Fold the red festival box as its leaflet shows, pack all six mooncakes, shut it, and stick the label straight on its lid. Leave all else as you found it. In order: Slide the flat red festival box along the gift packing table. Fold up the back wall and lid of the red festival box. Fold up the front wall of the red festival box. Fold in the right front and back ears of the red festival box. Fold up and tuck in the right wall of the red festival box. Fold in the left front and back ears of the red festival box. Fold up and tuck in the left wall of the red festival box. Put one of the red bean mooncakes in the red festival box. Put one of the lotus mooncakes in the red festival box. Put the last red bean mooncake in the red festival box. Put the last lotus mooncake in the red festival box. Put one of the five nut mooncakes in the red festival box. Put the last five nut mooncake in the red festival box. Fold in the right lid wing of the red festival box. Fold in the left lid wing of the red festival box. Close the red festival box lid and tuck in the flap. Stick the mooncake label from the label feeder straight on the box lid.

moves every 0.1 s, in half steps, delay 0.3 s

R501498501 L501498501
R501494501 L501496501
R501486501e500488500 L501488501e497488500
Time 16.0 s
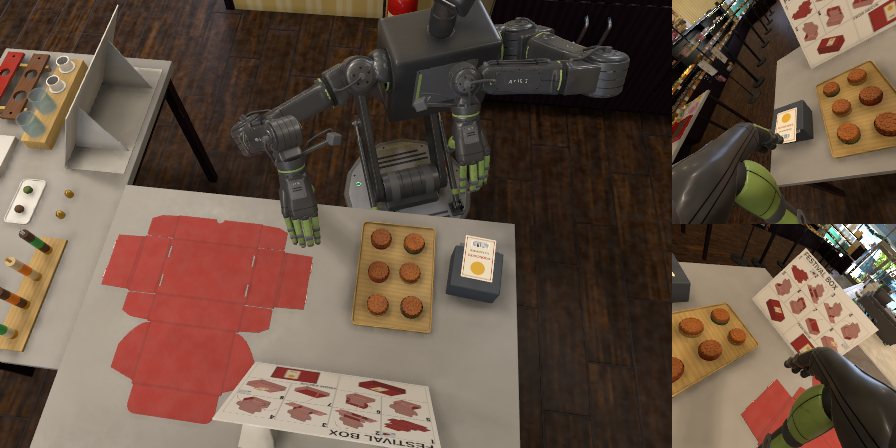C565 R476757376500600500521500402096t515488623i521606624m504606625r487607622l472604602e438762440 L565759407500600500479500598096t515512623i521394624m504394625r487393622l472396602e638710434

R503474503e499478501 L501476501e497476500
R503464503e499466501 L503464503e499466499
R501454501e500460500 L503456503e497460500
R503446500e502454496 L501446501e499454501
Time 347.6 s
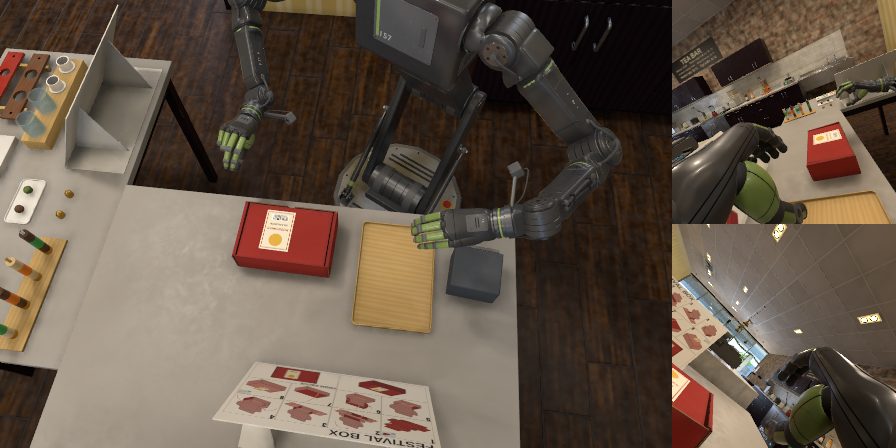C565 R425768421465545418498412453052t514513625i523580626m506580625r490540566l479539560e433737541 L544744360452585520588545517068t515494624i521412625m504412625r488411622l472410609e638737403

L500498503
hold
hold
hold
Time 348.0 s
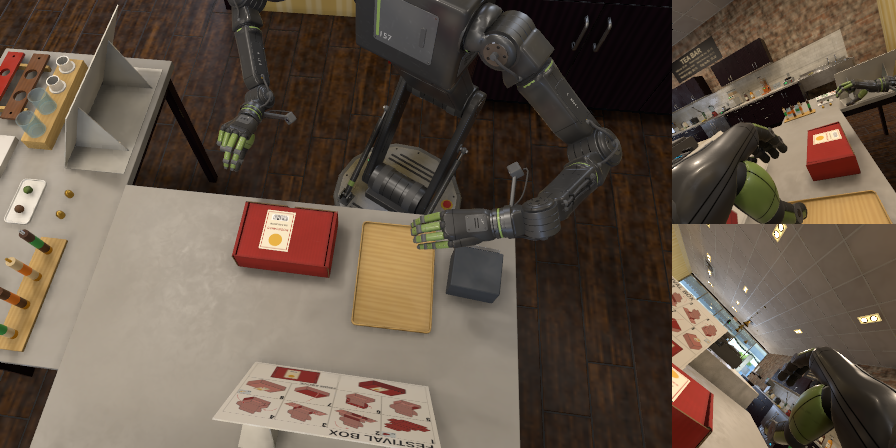C565 R425768421465545418498412453052t514513625i523580626m506580625r490540566l479539560e433737541 L544745360452585521588545517068t515494624i521412625m504412625r488411622l472410609e638737403

hold
hold
hold
hold
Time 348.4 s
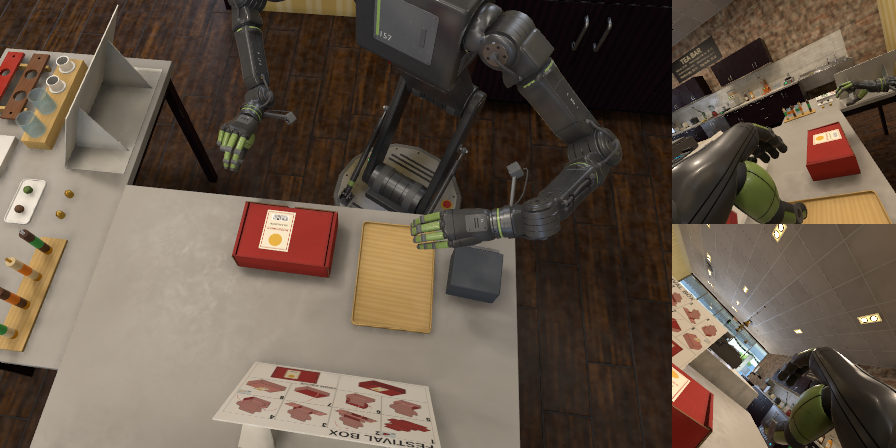C565 R425768421465545418498412453052t514513625i523580626m506580625r490540566l479539560e433737541 L544745360452585521588545517068t515494624i521412625m504412625r488411622l472410609e638738403

done
